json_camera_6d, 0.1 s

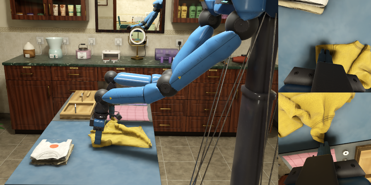R -155 132 1566, -2 96 30, -100 -1 -2, 2. L -199 235 1336, -14 96 25, -3 -26 97, 5. Base. Camera 644, 2 -95 -30
{"right": {"position": [-0.155, 0.132, 1.566], "rotation": [0.017, 0.296, -0.955, -1.000, -0.011, -0.021], "gripper": 0.002}, "left": {"position": [-0.199, 0.235, 1.336], "rotation": [-0.990, -0.125, -0.061, -0.027, -0.257, 0.966], "gripper": 0.005}, "base": [0.000, 0.000, 0.000]}

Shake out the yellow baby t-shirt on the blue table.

{"right": {"position": [-0.155, 0.132, 1.566], "rotation": [0.016, 0.296, -0.955, -1.000, -0.011, -0.020], "gripper": 0.001}, "left": {"position": [-0.199, 0.236, 1.335], "rotation": [-0.991, -0.126, -0.054, -0.020, -0.257, 0.966], "gripper": 0.006}, "base": [0.000, 0.000, 0.000]}
